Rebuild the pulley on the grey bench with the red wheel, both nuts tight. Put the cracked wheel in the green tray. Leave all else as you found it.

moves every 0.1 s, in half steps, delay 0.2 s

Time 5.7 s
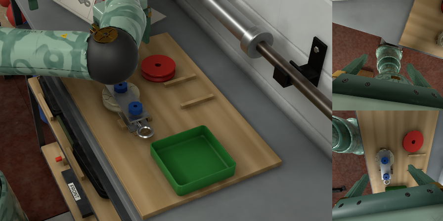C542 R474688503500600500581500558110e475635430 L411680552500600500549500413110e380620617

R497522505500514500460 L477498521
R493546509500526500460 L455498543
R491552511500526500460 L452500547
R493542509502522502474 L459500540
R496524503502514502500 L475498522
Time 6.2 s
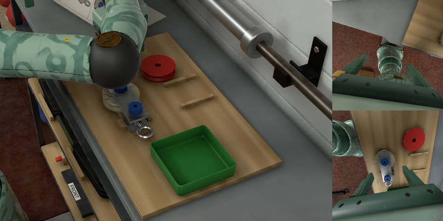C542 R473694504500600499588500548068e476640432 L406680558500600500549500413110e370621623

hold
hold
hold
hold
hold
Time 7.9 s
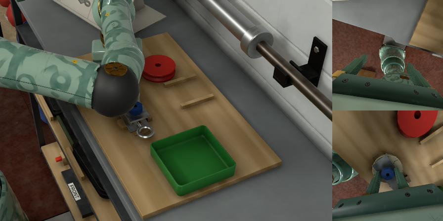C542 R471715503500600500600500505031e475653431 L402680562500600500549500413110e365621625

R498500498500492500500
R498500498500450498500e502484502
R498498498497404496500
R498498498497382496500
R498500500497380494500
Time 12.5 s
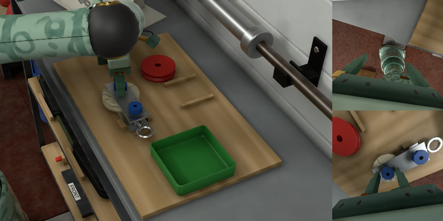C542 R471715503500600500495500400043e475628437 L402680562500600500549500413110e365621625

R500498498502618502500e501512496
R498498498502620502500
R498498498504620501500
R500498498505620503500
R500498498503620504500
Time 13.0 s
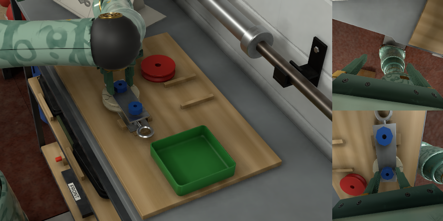C542 R471715503500600500408500461043e476633435 L402680562500600500549500413110e365621625

R500498500502620502500
R498498500502618502500
R498498498505620503500
R500498498505618503500e499518496
R500498498503620504500
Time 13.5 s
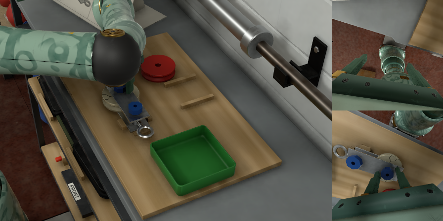C542 R471715503500600500418500558043e476638433 L402680562500600500549500413110e365621625

R500498500502620502500
R498500500502620502500
R498500498503618504500
R500498498503620504500
R500498498503620504500e498518498
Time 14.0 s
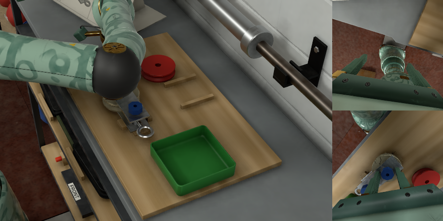C542 R471715503501600500517500599043e476644432 L402680562500600500549500413110e365621625

R498498498502620502500
R498498498502620502500
R500500500504612501500
R500500500502574502500
R498498498502534502460
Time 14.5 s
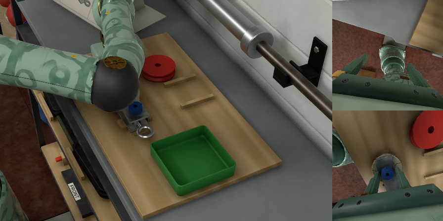C542 R471715503501600500596500528043e475650431 L402680562500600500549500413110e365621625

R498496498500510500460
R498498498500502500460
hold
R500498500500492498500
R500498500500450498500
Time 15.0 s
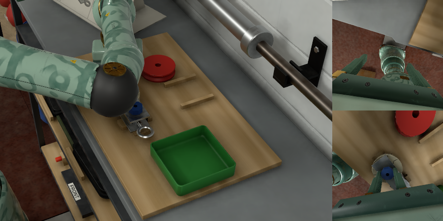C542 R471715503500600500600500503031e475652430 L402680562500600500549500413110e365621625

R500498500497404496500
R498498500497384494500e505470505
R498498500497380494500
R498498500495380493500
R498498500495380493500
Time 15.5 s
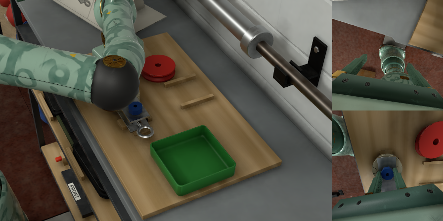C542 R471715503499600501575500566031e475649430 L402680562500600500549500413110e365621625

R498498500497380494500
R498498500497380494500
R498498500497380494500
R498498498497380494500e501472510
R498498498497380494500
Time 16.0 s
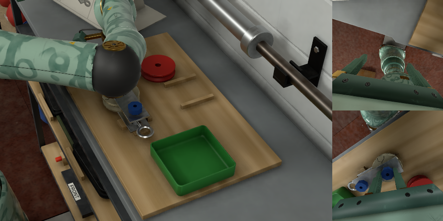C542 R471715503499600500472500596031e476642432 L402680562500600500549500413110e365621625

R498498498497380494500
R498498500497380494500
R498500500497380494500
R500500500499380496500
R500500500499380496500
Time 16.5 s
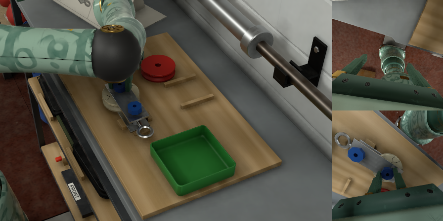C542 R471715503500600499401500516031e476636434 L402680562500600500549500413110e365621625

R500500500499380496500e499478506
R500500500501380494500
R500500500501380496500
R500500500501380496500
R500500502501380496500
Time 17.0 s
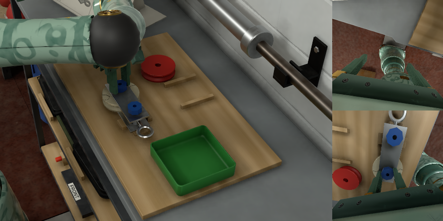C542 R471715503500600499443499418031e476630436 L401680562500600500549500413110e365621625

R500498502501380496500
R500498502501380496500
R500498502503386495500e497484505
R498498502504418497500
R498498502504456497500
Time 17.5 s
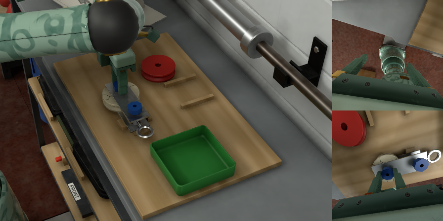C542 R471715502500600498557498418031e475624439 L402680562500600500549500413110e365621625

R498498502504482499500
R498498502504494499500
hold
hold
R498498502504506499512
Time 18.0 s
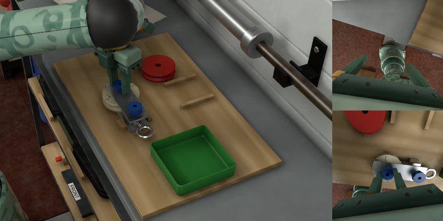C542 R471715502500600498573499432031e475623439 L402680562500600500549500413110e365621625

R498498502504518499500
R498498502504558501500
R498498500504600501500
R500500498504618501500
R500498498505620503500
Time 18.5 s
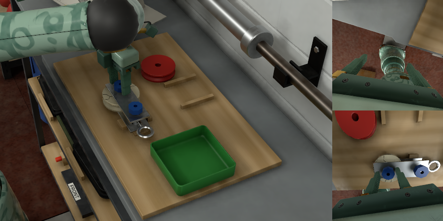C542 R471715503500600499539499408043e475626438 L402680562500600500549500413110e365621625

R498498500503620504500e503516492
R500498500503620504500
R500498500503620504500
R500498498502620502500
R498498498502620502500
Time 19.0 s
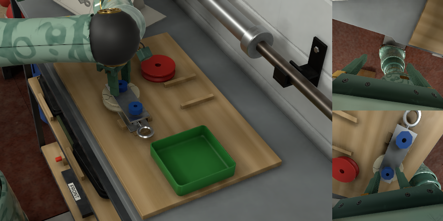C542 R471715503500600500435500424043e476631436 L402680562500600500549500413110e365621625

R498498498505620503500e501518492
R498498498505620503500
R500498498502618502500
R500498498502620502500
R498500498503620504500
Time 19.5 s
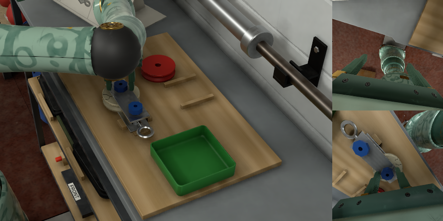C542 R471715503500600500401500516043e476635434 L402680562500600500549500413110e365621625

R498500498503620504500e499518496
R500498500502620502500
R500498500502620502500
R498500498505618503500
R500498498505620503500
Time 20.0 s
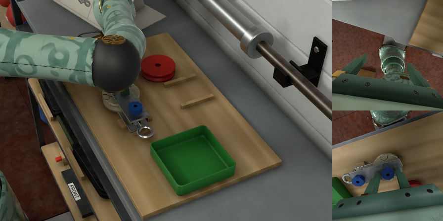C542 R471715503501600500472501596043e476640433 L402680562500600500549500413110e365621625

R500498498503620504500
R498498498503620504500e500516498
R498498500502618502500
R500498500502618502500
R500498498503612504500
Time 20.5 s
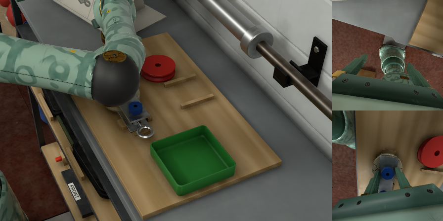C542 R471715503501600500581500559043e475647431 L402680562500600500549500413110e365621625

R498498498502576502500
R498498498502536500460
R498498500500510500460
R500498500500502500460
R500498500
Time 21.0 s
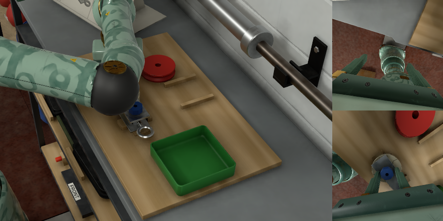C542 R471715503500600500600500504031e475651430 L402680562500600500549500413110e365621625

R500498500500490500500
R500498500498448498500
R500498500497406496500
R498498500497384496500
R498498500495380495500
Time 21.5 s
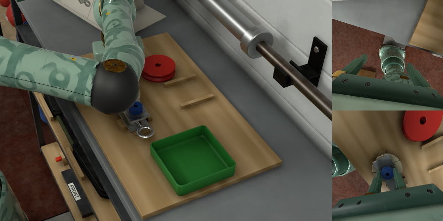C542 R471715503500600500596500529031e475651430 L402680562500600500549500413110e365621625

R498498500495378493500e504470512
R498498500497380494500
R496498499497380494500
R496498499497380494500
R498500498497380494500
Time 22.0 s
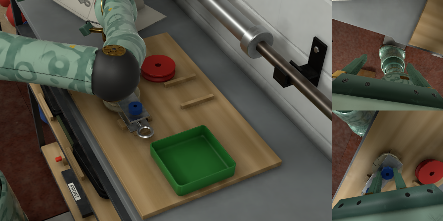C542 R471715503499600500516500599031e475644431 L402680562500600500549500413110e365621625

R498500498497382494500e502472512
R498500498497382494500
R498500498497380494500
R500500498497380494500
R500500498497380494500
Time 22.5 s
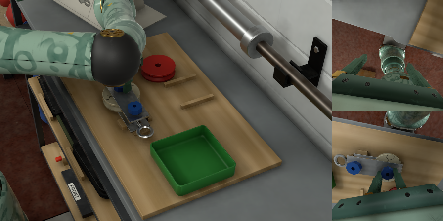C542 R471714503500600500418500557031e476638433 L401680562500600500549500413110e365621625

R500500498499380496500
R500500498499380496500
R500500498499380496500
R502500498499380494500
R502500498499380494500e497476508
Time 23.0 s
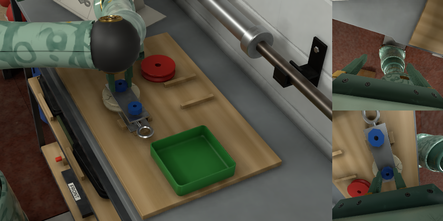C542 R471714503499600499420499441031e476631436 L401680562500600500549500413110e365621625

R502500500501382496500
R502500500501382496500
R502500500501380496500
R502500500501380496500
R500500502501386496500
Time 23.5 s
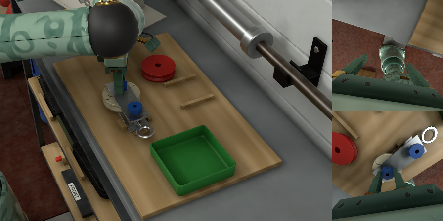C542 R471714503499600498507498400031e475627438 L401680562500600500549500413110e365621624

R500500502503418495500
R500500502504454497500
R500500502504480497500
hold
hold
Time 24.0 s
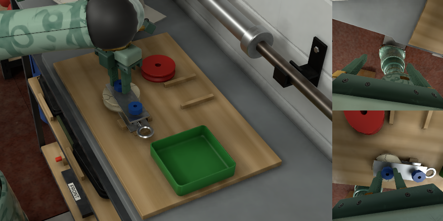C542 R471714502500600498574499432031e475623439 L402680562500600500549500413110e365621624

R498498500500500500500
hold
hold
hold
R498498498500500500500
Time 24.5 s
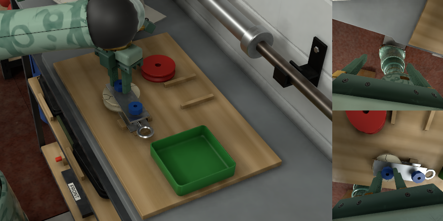C542 R471714502499600498574499433031e475623439 L402680562500600500549500413110e365621625

hold
hold
hold
R498498500502506498512
R498498502504520497500
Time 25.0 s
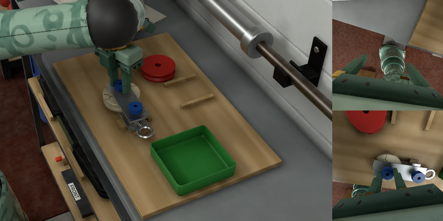C542 R471714502499600498574499433031e475624439 L402680562500600500549500413110e365621625

R498498502506560499500
R500498500504598501500
R500498500502616502500
R500500500502620502500
R498498500503622504500
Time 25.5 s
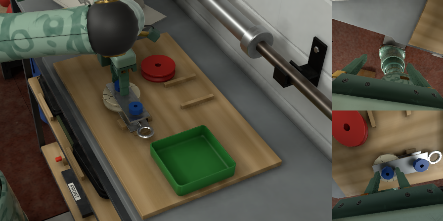C542 R471714503500600500530500405043e475626438 L402680562500600500549500413110e365621625

R500498498505620503500
R500498498504618501500e501514494
R498498498503620504500
R498498500503620504500
R500498498503620504500
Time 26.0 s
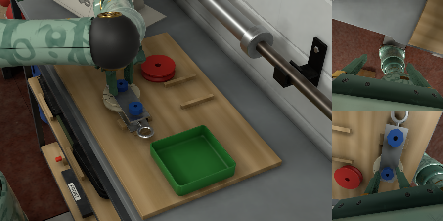C542 R471714503500600500420500440043e476631435 L402680562500600500549500413110e365621625

R500498498503620504500
R500498498502620502500
R498498498502620502500
R498498498504618501500e499518496
R500500500504618501500
